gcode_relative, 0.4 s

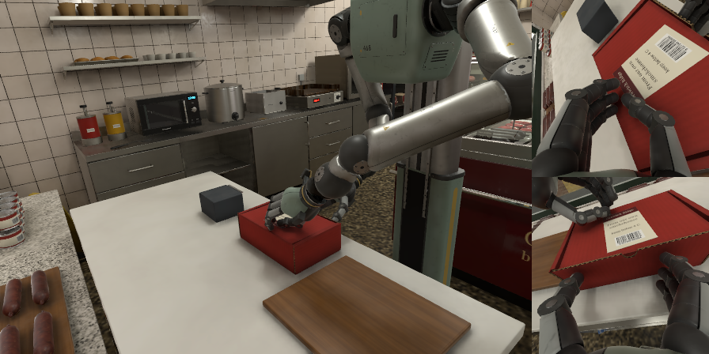R 421 89 917, 88 20 -43, 13 -98 -17, 110, tips 0 -64 145, 23 63 146, 0 63 146, -23 63 146. L 568 127 961, 23 -73 -64, -76 28 -59, 3, tips 0 10 144, 23 -10 147, 0 -10 147, -23 -9 146. Base. Camera 886 822 1354, -37 -87 -33, -91 41 -8

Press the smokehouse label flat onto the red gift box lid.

T1 G91 G1 X0.0 Y0.1 Z0.0 A0.0 B0.0 C0.0 S109.4
T2 G91 G1 X-37.0 Y-10.8 Z-5.8 A0.0 B0.0 C0.0 S4.7
